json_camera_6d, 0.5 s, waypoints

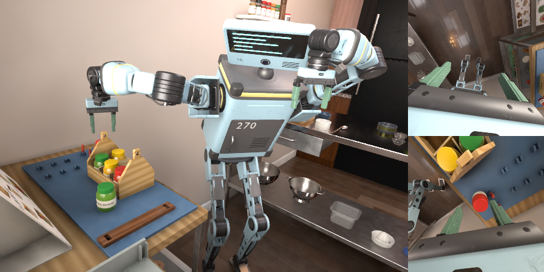R -396 -28 1073, -8 93 36, -91 8 -41, 64. L 360 -106 932, -8 93 35, -96 2 -27, 110. Base. Camera 529, 8 -93 -35
{"right": {"position": [-0.396, -0.028, 1.073], "rotation": [0.416, 0.353, -0.838, -0.906, 0.084, -0.414], "gripper": 0.064}, "left": {"position": [0.360, -0.106, 0.932], "rotation": [0.263, 0.358, -0.896, -0.961, 0.021, -0.274], "gripper": 0.110}, "base": [0.000, 0.000, 0.000]}

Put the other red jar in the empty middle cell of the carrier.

{"right": {"position": [-0.416, -0.013, 1.099], "rotation": [0.313, 0.360, -0.879, -0.947, 0.043, -0.320], "gripper": 0.064}, "left": {"position": [0.360, -0.107, 0.932], "rotation": [0.263, 0.358, -0.896, -0.962, 0.023, -0.273], "gripper": 0.110}, "base": [0.000, 0.000, 0.000]}
